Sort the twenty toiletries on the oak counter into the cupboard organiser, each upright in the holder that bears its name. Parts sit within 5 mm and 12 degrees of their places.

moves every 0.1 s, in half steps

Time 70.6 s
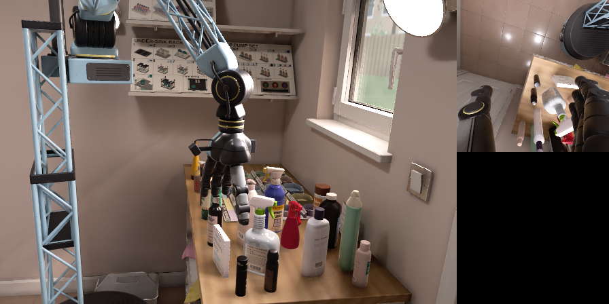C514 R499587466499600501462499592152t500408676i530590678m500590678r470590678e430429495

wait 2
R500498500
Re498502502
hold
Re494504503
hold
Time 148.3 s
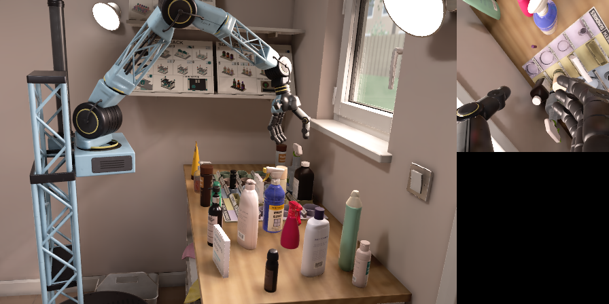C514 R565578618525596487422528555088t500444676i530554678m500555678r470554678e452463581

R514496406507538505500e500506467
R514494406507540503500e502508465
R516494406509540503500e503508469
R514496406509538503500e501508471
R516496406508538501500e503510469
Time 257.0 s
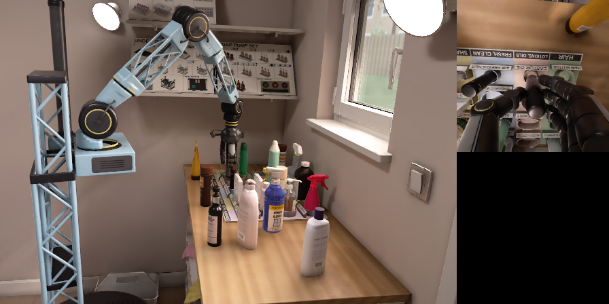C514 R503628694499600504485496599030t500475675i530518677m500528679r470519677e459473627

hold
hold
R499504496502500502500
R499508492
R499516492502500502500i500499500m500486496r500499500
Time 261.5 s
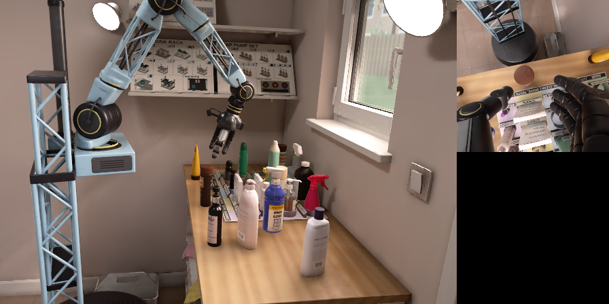C514 R487600634466594504511499599077t500449676i530549678m500550678r470548678e439454590

R477530473
R488520490498500500500
R495510497
hold
hold
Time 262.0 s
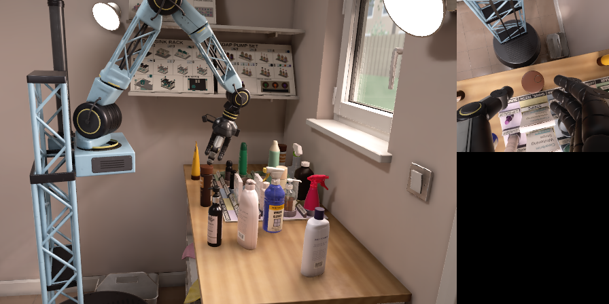C514 R484605630465594504511500599077t500449676i530549678m500550678r470548678e440454589

hold
hold
R492518501t500503500i500497500m500497500r500497500
R484538501t500502500i500499500m500499500r500499500
R480552501t500506500i500497500m500497500r500497500e529518493
R480552501t500502500
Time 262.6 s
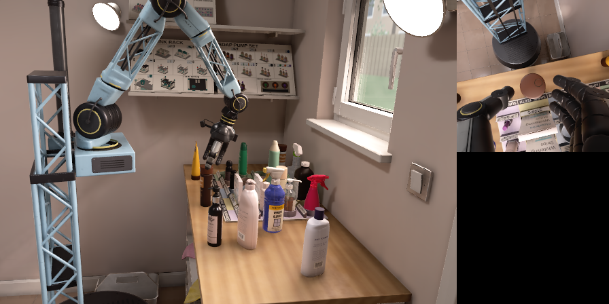C514 R481612630465594503511500599074t500451676i530547678m500548678r470547678e444457589

R484542501t500503500
R488528502t500499500m500498500
R494514501t500499500
hold
hold
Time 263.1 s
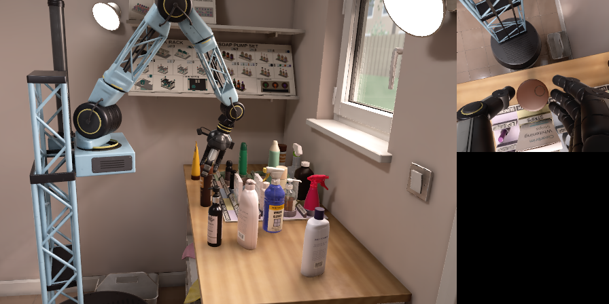C514 R479618631465594504511500599070t500452676i530546678m500546678r470546678e448459589

hold
Rt500504500i500497500m500496500r500497500
Rt500507500i500493500m500493500r500493500
Rt500510500i500490500m500490500r500490500
Rt500512500i500489500m500489500r500489500
Rt500512500i500488500m500488500r500488500
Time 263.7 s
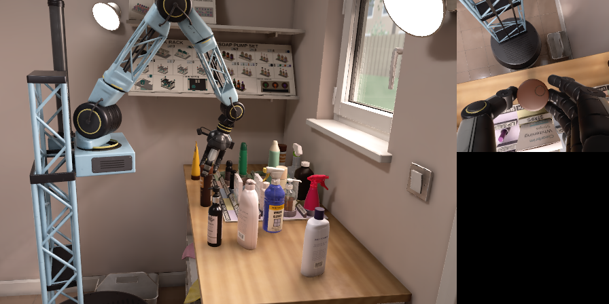C514 R479618631465594504511500599052t500461676i530535678m500537679r470535678e448459589

Rt500500499i500488500m500500499r500488500
Rt500498499i500488500m500500499r500488500
Rt500506499i500501500m500495499r500501500
Rt500516497i500500499m500490499r500500499
Rt500525494i500496498m500487498r500497498
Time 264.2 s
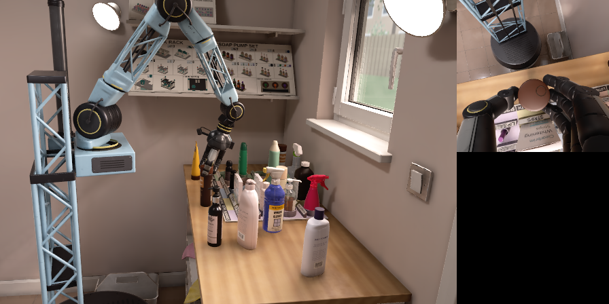C514 R479618631465594504511500599051t500464676i530528678m500538679r470527678e448459589

R500484502t500524493i500493497m500484496r500493497
R500460502t500523493i500490497m500480495r500493498
R508434513i500489497m500478495
R519418529
R532416545i500490497
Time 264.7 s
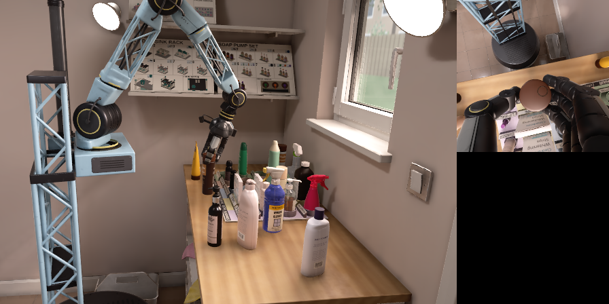C514 R482604635466594504511500599050t500466676i530527677m500539679r470524677e440454590

R538420554
R543426562
R546434565
R551442570
R557450571
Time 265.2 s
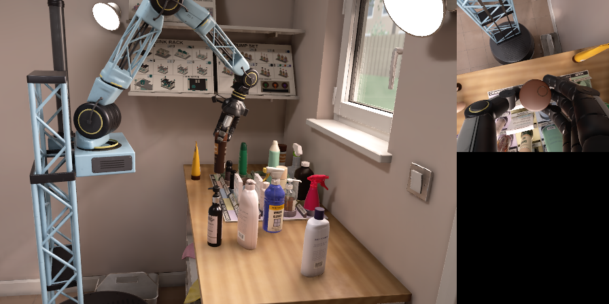C514 R494585652465594503511501599050t500466676i530527677m500539679r470524677e439453596

R562460575
R564472576
R566484578502500500500
R568492578
R570500575
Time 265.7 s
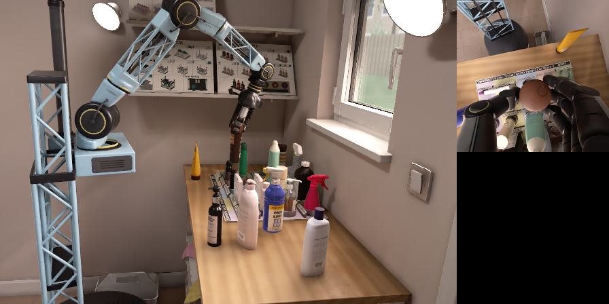C514 R512580673465594503511500599050t500466676i530527677m500539679r470524677e453463604

R572508575502500500500
R570514577504500499500
R566518578
R562522579
R561526581502502498500
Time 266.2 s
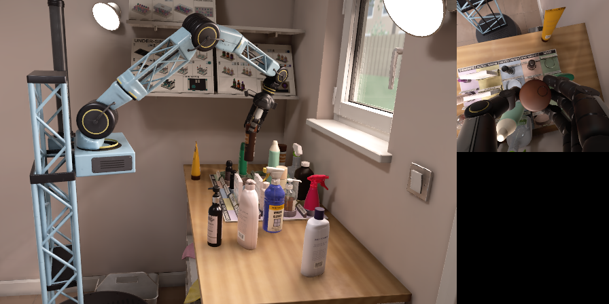C514 R530584694465593504510499599050t500466676i530527677m500539679r470524677e470481618

R557530584
R551534585504500497500
R543538586
R539544587
R535550583
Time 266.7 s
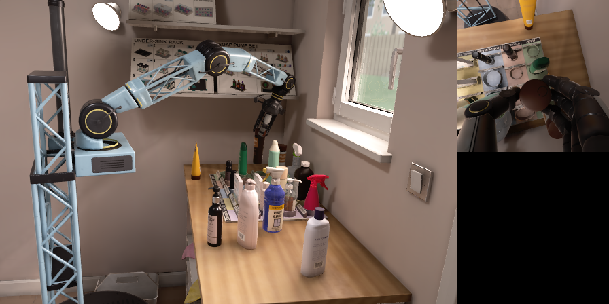C514 R543595717465593506511498599050t500466676i530527677m500539679r470524677e480504637

R531556576
R524552555
R513542528
R506526509
R502510502
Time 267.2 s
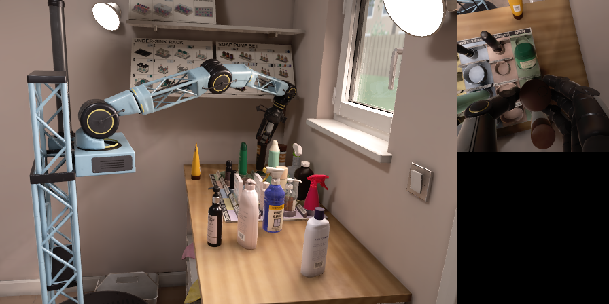C514 R547606727465594506511498599050t500466676i530527677m500539679r470524677e484523650

R500502500
hold
hold
hold
hold
R499506496500500498500
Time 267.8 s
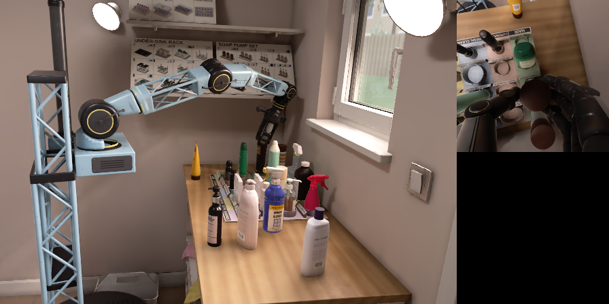C514 R547606727466594506511498599050t500466676i530527677m500539679r470524677e483522649

R497514492499500496500
R497520494
R500520498
R500526500
R500528500
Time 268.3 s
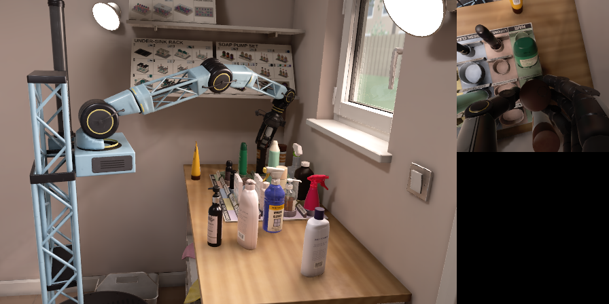C514 R547612726467594506511498599050t500466676i530527677m500539679r470524677e484522648

R500524500
R500518500
R500512500
R500506500
R500502500
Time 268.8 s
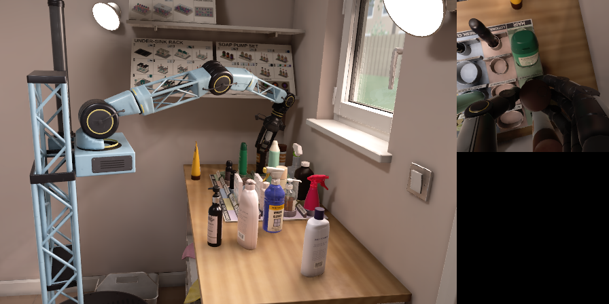C514 R547617727467594506511498599050t500466676i530527677m500539679r470524677e484524649

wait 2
Rt500511497i500495499m500489498r500497499
Rt500499500i500499500m500499500r500499500
Ri500501500m500501500r500501500
hold
Rt500500499i500501500m500501500r500502500
Rt500499500i500501500m500501500r500502500
Rt500495500i500506500m500505500r500506500
Rt500491500i500514500m500508499r500514501
Rt500488500i500516500m500509499r500517501
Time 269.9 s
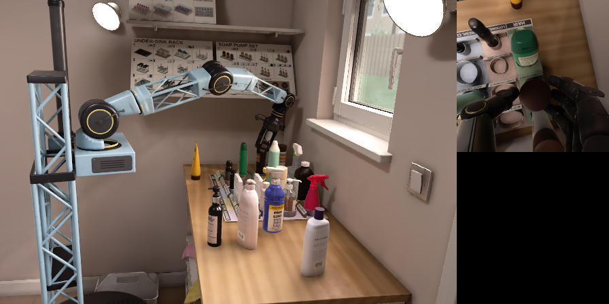C514 R547617727467594506511498599065t500459675i530538678m500547679r470534677e484524649

Rt500488500i500514500m500510499r500517501
Ri500509500r500512500
Rm500503500r500507500
Rm500499500
Rm500498500
Rm500497500
Rm500497500
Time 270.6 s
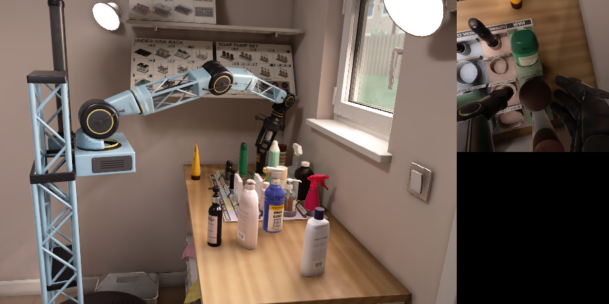C514 R547617727467594506511498599080t500449675i530549678m500552678r470549678e484524649

R502488500m500497500
R510468500
R517446495500504498500
R519432482500510498500
R515424459500516498500
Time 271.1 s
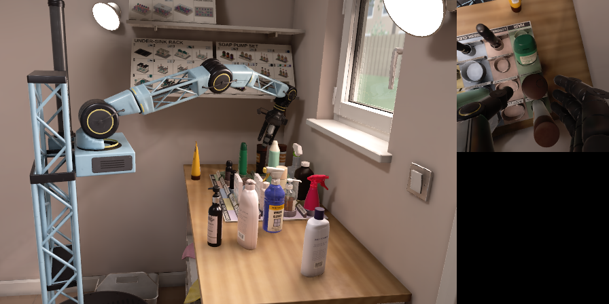C514 R550607725469595507514498599078t500449675i530549678m500550678r470549678e484521648

R509424432500522498500e494416432
R503428412500526498500e487400413
R499436399500528498500e476396409
R494444394497530496500e469398412
R495456389497532496500
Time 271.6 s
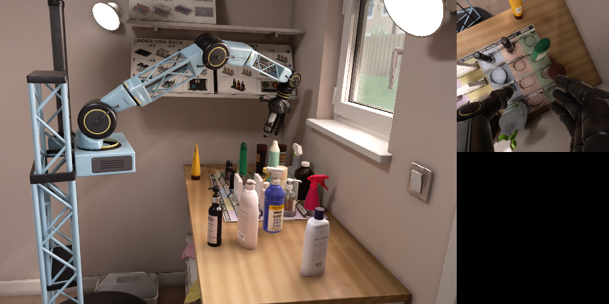C514 R551589702474596513538498593078t500449675i530549678m500550678r470549678e478495626

R497464387498536498500
R498474383498536498500
R500480382495538497500
R502484382495538497500
R502490382495540497500
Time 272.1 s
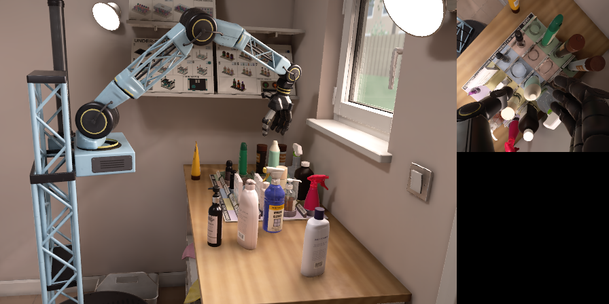C514 R550582671483597518567498574078t500449675i530549678m500550678r470549678e467475607

R504494382496540499500
R504496384496540499500
R505500388495540497500
R503502390494540499500
R504502392494538499500
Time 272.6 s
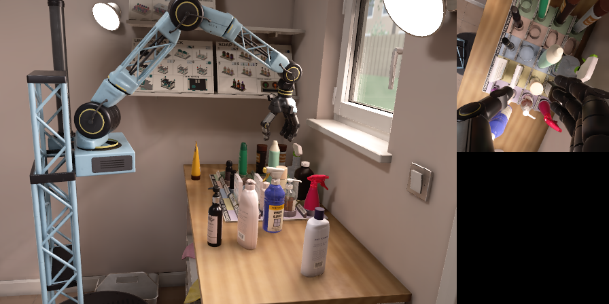C514 R552582640492598519590499543078t500449675i530549678m500550678r470549678e457465596

R506504393494538499500
R506504391494540499500
R506506391494540499500
R506508393494540499500
R506508393494540501500
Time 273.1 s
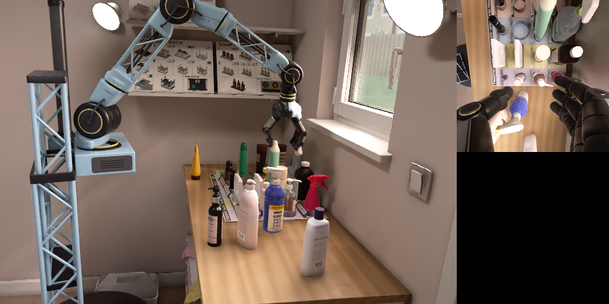C514 R554583611500599516600499507078t500449675i530549678m500550678r470549678e452462590

R508508391494540501500
R510508391494540501500
R509510389494540501500
R509510389492540501500
R509512387492540501500
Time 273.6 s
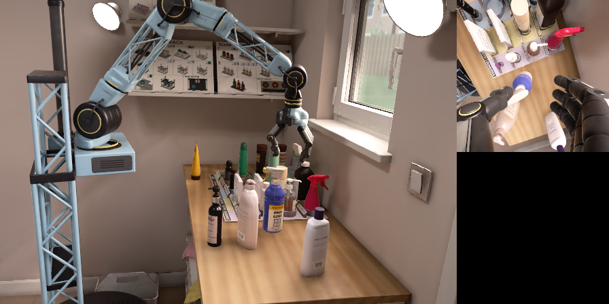C514 R556586580503599510595500469078t500449675i530549678m500550678r470549678e452463584

R511512387494540503500
R513512384496538503500e521522466
R515514384494538503500e524526465
R515516384494536503500
R517518387496534503500
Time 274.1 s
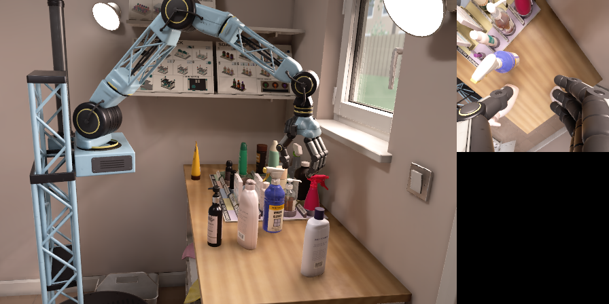C514 R560590549502600505578501437078t500449675i530549678m500550678r470549678e459469576

R519520385496534503500
R519522385496532503500
R519524387496530503500
R520524391496528501500
R517526400496524501500
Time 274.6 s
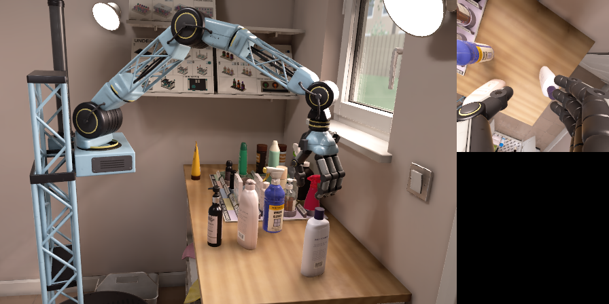C514 R565596518500600502556502417078t500449675i530549678m500550678r470549678e469483565

R513522423498518500500
R510518450498510500500
R504512475498504500500
R501506492498502500500
hold
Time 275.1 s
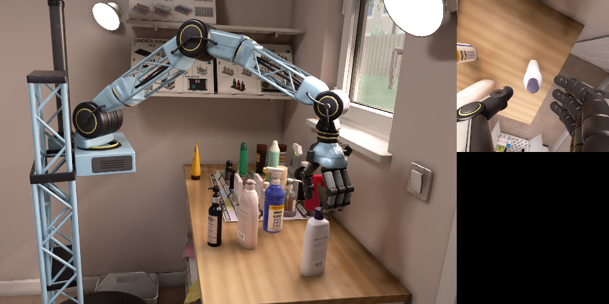C514 R567600506499600501548501412078t500449675i530549678m500550678r470549678e473491559

hold
hold
hold
R500530500t500502500i500499500m500499500r500499500
R500562502t500505500i500495500m500495500r500495500
R500584502
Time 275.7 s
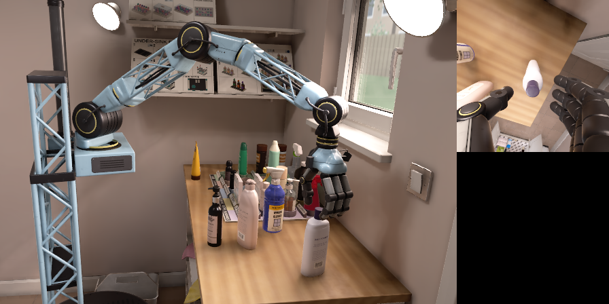C514 R567606506499600501548501412075t500450676i530548678m500549678r470548678e475493558

R500586502t500505500i500495500m500495500r500495500
R500570502t500505500i500495500m500495500r500495500
R500546500t500501500i500499500m500499500r500499500
R498520500500500498500t500506500i500497500m500497500r500497500
R498506500t500501500i500499500m500499500r500499500
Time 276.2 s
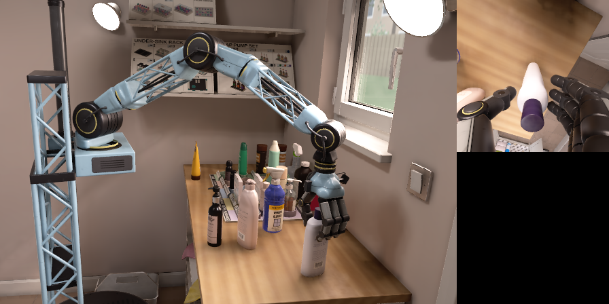C514 R567622506499600501548501412064t500456676i530542678m500543678r470542678e479499557

Rt500503500i500498500m500498500r500498500
Rt500508499i500495500m500495500r500495500
Rt500501500i500499500m500498500r500499500
Rt500503500i500496500m500496500r500496500
Rt500505501i500494500m500494500r500494500
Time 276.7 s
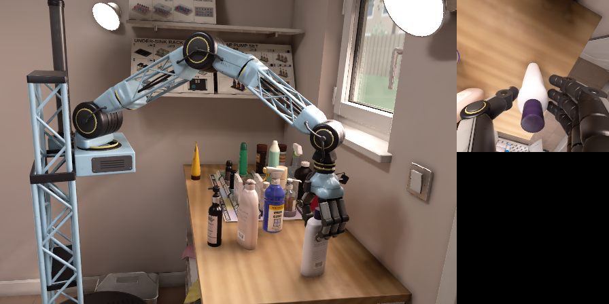C514 R567622506500600501548501412055t500461675i530538678m500539678r470538678e478499557

Rt500509500i500491500m500491500r500491500
Rt500511500i500489500m500489500r500489500
Rt500512500i500488500m500488500r500488500
Rt500499500i500488500m500500499r500488500
Rt500507498i500499499m500495498r500499499
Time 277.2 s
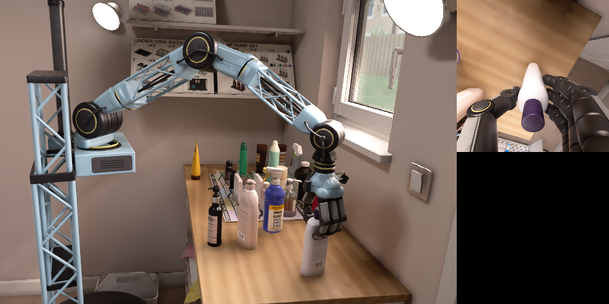C514 R567622506500600501548501412042t500466677i530525679m500531678r470525679e478499557

Rt500516494i500498498m500491497r500497498
Rt500525491i500496497m500488497r500495497
Ri500493497r500493497
Ri500491497m500485496r500490497
R500494502t500521493
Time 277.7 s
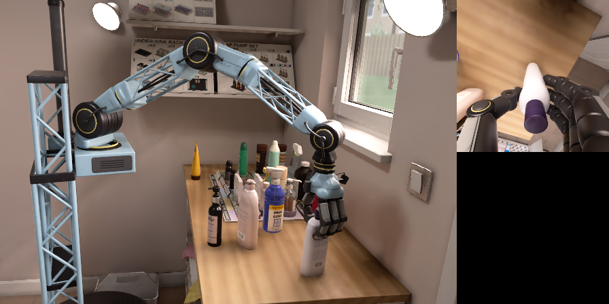C514 R567622506500600501548501412039t500470675i530526677m500532678r470527678e478499557

R497472507
R494442515500498500500
R486414537500494500500
R480400562500490500500
R475396577500486500500
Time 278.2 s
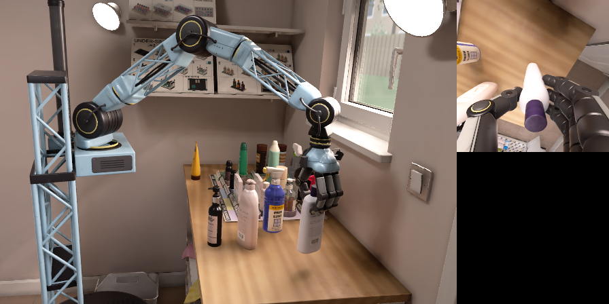C514 R564603516500600500552500415038t500470675i530525677m500532678r470528678e472487563

R472398582500486502500
R471402582500486502500
R473402582500486502500i500494499r500488496
R472402584500484502500
R470404586500482502500
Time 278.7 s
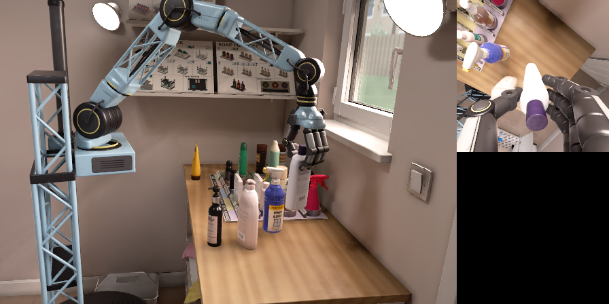C514 R556577538500600500564500423038t500471675i530524677m500532678r470528678e457468576

R467408589500482502500
R465412593500482502500
R460418598500482502500
R458426601500482502500e432456530
R453436605500482502500
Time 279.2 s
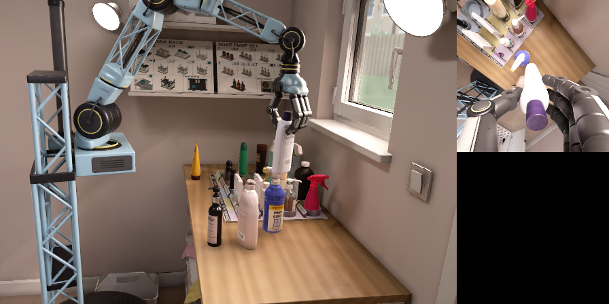C514 R546555564500600499576499435038t500471675i530524677m500532678r470528678e439454587

R449446606500480502500
R444460613502480502500
R440470614502480502500
R436484610500480502500
R434496611500480502500
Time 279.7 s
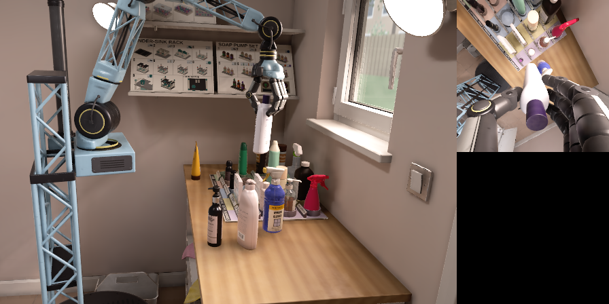C514 R530547593500600499587499450038t500471675i530525677m500532678r470528678e420445595

R434508613500480502500
R434516611500480500500
R438526610500480500500
R445530615502478502500
R460536619502480502500
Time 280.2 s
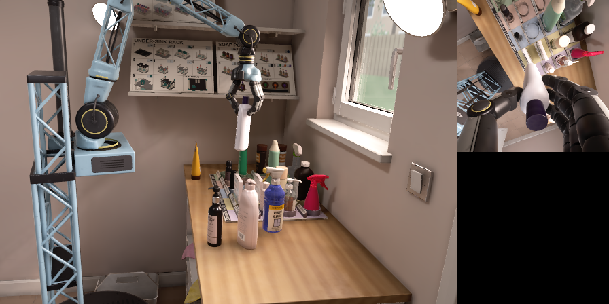C514 R513554624501600499595499468038t500471675i530525677m500532678r470528678e408441601

R474540618500480502500
R490544619500480500500
R507548621502480500500
R526548615502482500500
R541550611502482500500
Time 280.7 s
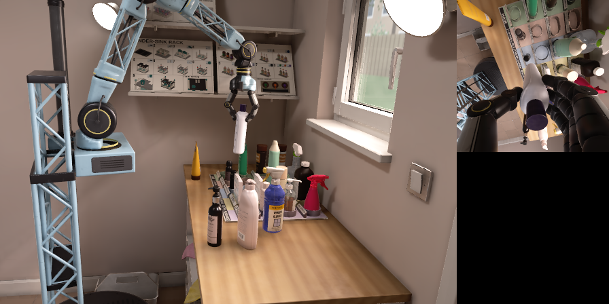C514 R514566656500600499599499486038t500471675i530525677m500532678r470528678e419445609

R556552604502482500500
R568552598502482500500
R575552595502484498500e595558545
R578554590502484498500e593564545
R577558582502486498500
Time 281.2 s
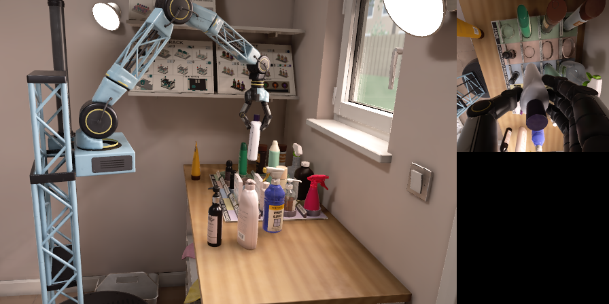C514 R533581682500600499600500502038t500471675i530525677m500532678r470528678e444460623

R572562577502486498500
R564564568502488498500
R557568559502490498500
R549578548502490498500
R539586538502490498500
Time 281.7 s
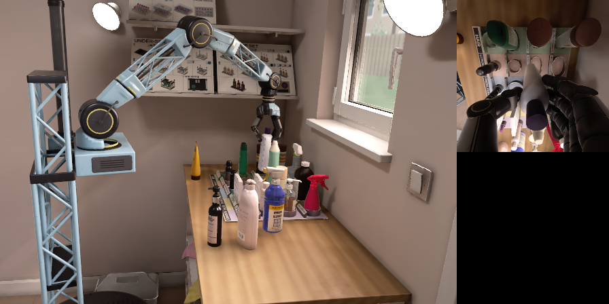C514 R548600699500600499599500512038t500471675i530525677m500532678r470528678e463480636

R524572522502494498500
R511548506502496498500
R504520497
R501508496502500498500
hold
